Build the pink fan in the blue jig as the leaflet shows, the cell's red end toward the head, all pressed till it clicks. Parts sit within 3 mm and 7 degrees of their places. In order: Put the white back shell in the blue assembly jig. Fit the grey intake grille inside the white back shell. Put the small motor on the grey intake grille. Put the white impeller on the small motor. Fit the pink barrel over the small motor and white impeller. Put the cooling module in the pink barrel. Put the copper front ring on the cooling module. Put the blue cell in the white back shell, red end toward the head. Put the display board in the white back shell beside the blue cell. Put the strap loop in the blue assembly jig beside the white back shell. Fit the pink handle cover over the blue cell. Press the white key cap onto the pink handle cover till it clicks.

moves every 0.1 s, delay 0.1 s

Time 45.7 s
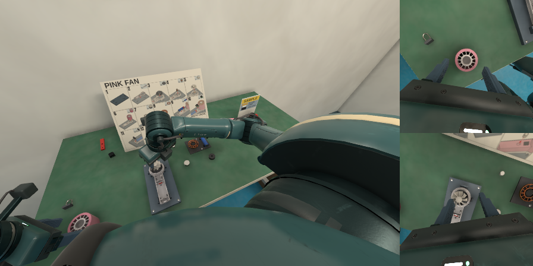C545 R464611326476595520564500577058e544583333 L415614271509594532596500471078e375558187

R545492536500513499500
R545493537500512499500 L500500500
R544494536501512499500
R544494536501513499500
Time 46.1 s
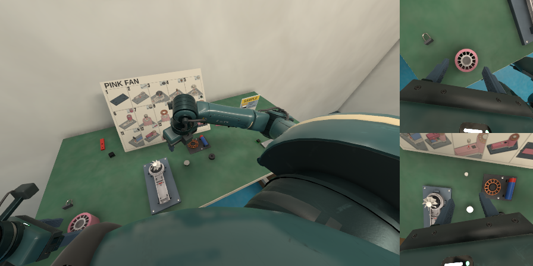C545 R485607342481595525578499563058e567575334 L415614272509594532596500471078e375558187

R542494534501512499500
R539495532501511499500
R532496526501509499500
R525497520501507499500
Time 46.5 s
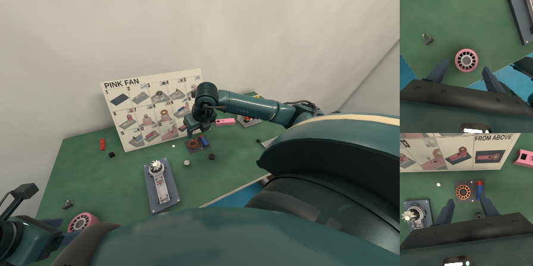C545 R501604355486595529587498549058e581568331 L415614272509594532596500471078e375558187

R514498511500504499500
hold
hold
hold
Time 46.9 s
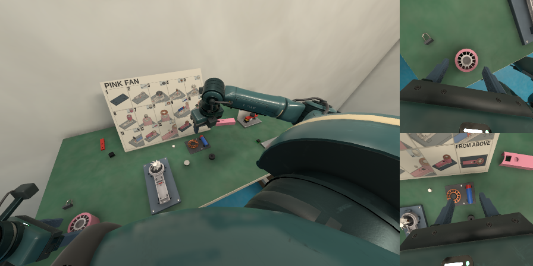C545 R504604358488595529589497546058e584566330 L415614271509594532596500471078e375558187

L500507503
L500514505
L502519506
L502519507
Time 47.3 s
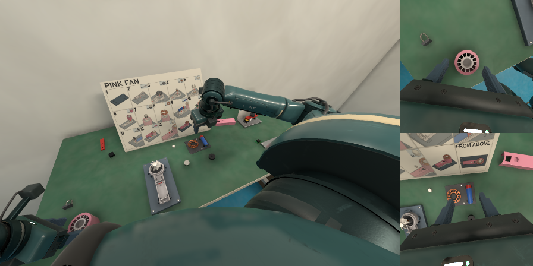C545 R504604358488595529589497546058e583566330 L415619273509594532596500471078e376560189

L502517506
L501513504
L500508502
hold
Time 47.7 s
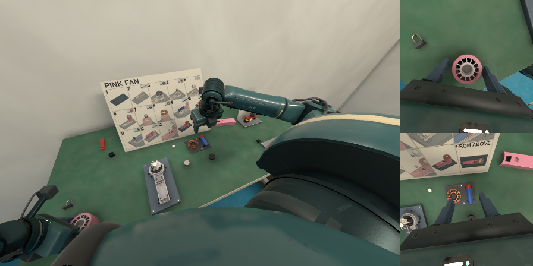C545 R504604358488595529589497546058e583566330 L416624275509594532596500471078e376563191

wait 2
L500499500500500500460
L500499500500500500460
L500500500500500500460
L500500500500500500460
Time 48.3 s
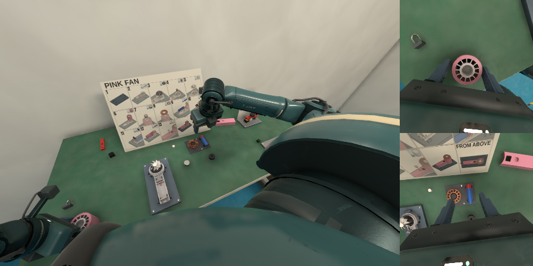C545 R504604358488595529589497546058e583566330 L416624275509594532596500471063e376564192

L500500500500500500460
L500500500500500500490
L500500500500500500490
L500500500500500500490
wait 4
L501485501
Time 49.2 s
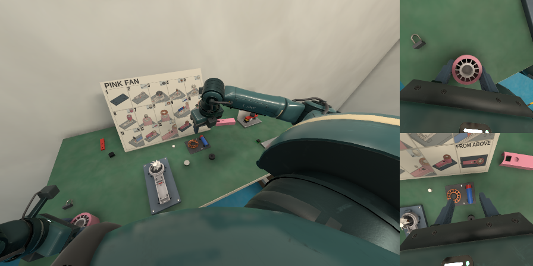C545 R504604358488595529589497546058e583566330 L416624275509594532596500471056e376564192

L503470504500499500500
L511464512500498501500e496492522
L521468522499497502500
L528478530499495505500
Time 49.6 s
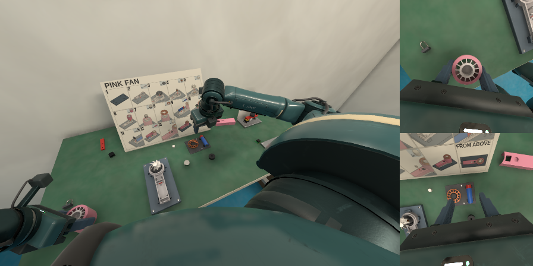C545 R504604358488595529589497546058e583566330 L421611280507595532597501474056e375561200

L532487535499494506500
L535493537500494505500
L535495538501495503500
L536497538501496499500
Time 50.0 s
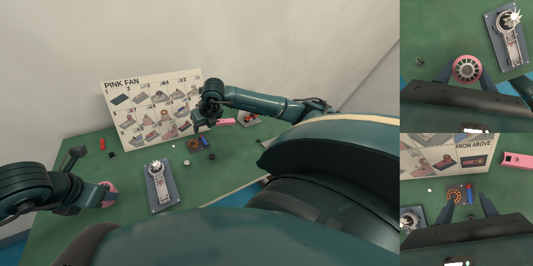C545 R504604358488595529589497546058e583566330 L435607295498595531598508482056e380566228

L537497538502497495500
L537497537502498494500
L535497536501498494500
L530498532501498496500
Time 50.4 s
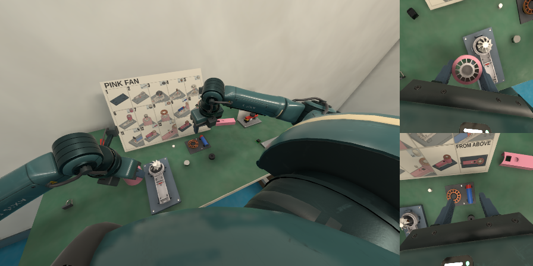C545 R504604358488595529589497546058e583566330 L448606309502595532599503485056e388568242

L525500526501497498500
L517503517
L511506510500499500500
L505505505
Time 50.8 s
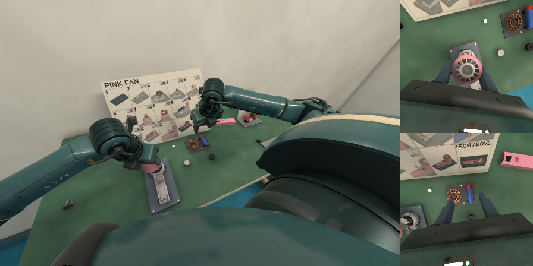C545 R504604358488595529589497546058e583566330 L458607319503594533599500489056e399569254

hold
hold
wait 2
L500500501
L500500503
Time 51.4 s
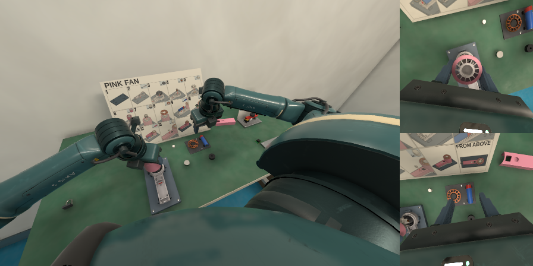C545 R504604358488595529589497546058e583566330 L459608319503594533599500489056e399569254

L500500505
L500500505
L500501505
L500502504
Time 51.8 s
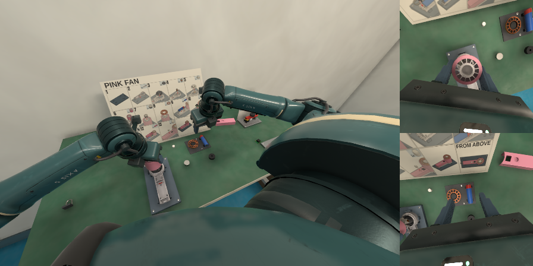C545 R504604358488595529589497546058e583566330 L459608321503594533599500489056e400569255

L500504502
L500505501
L500505500
L500505500
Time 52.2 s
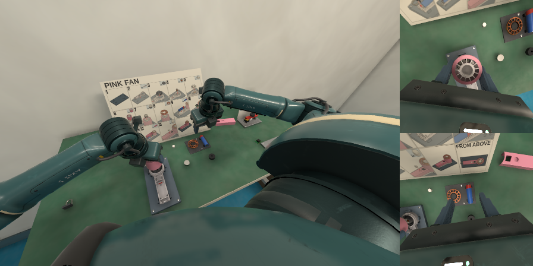C545 R504604358488595529589497546058e583566330 L459610322503594533599500489056e400570255

L500506500
L500506500
L500506500
L500505500
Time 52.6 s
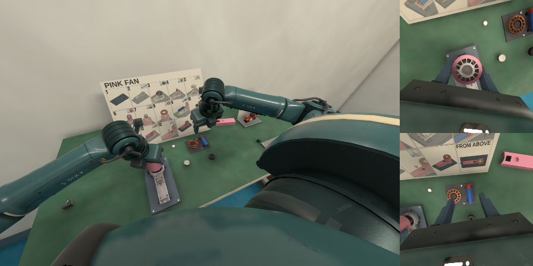C545 R504604358488595529589497546058e583566330 L459612322504594533599500489056e401571255

L500505500
L500506500
L500506500
L500505500
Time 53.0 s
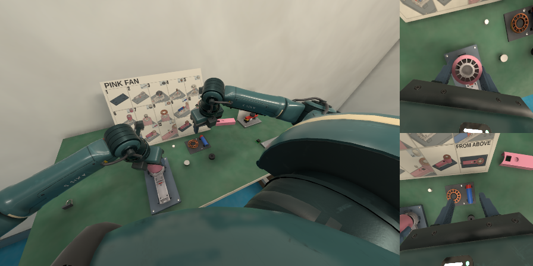C545 R504604358488595529589497546058e583566330 L459615322503594533599500489056e401572254

L500505500
L500505500
L500506500
L500506500
